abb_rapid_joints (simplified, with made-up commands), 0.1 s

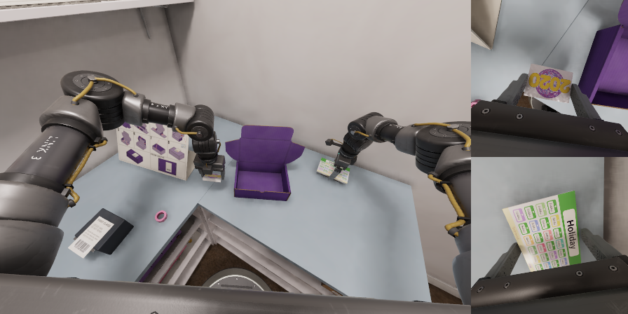R joints 86 35 -121 51 -58 13 -127, 638 -466 38, 8 -5 -100, 87 -49 9, 110. L joints 96 15 -115 100 -66 -2 -11, 518 122 104, 7 0 -100, -8 -100 0, 77. Torso joints 768. Base. Head 3 48. Camera 130 4 662, 67 3 -74, 5 -100 0
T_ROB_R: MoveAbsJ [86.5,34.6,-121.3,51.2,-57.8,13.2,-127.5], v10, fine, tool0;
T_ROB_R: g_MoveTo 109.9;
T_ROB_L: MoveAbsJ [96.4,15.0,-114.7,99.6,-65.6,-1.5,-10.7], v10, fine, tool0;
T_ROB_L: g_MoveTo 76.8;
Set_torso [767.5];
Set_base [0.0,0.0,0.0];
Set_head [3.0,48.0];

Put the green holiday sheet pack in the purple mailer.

T_ROB_R: MoveAbsJ [84.7,30.1,-124.2,40.7,-59.4,22.4,-131.7], v500, fine, tool0;
T_ROB_L: g_MoveTo 67.1;
